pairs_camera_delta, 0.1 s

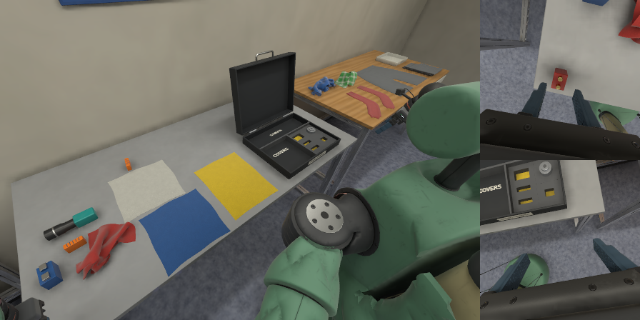R 661 -155 980, -32 43 84, 73 -45 51, 110. L -496 426 520, -4 73 69, 76 -42 49, 46. Base. Camera 772, 4 -72 -69

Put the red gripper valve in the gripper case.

R: position x=+0 y=+0 z=+0 | L: position x=+1 y=+2 z=+3 | base forward=+0 left=+0 turn_left=+0.0
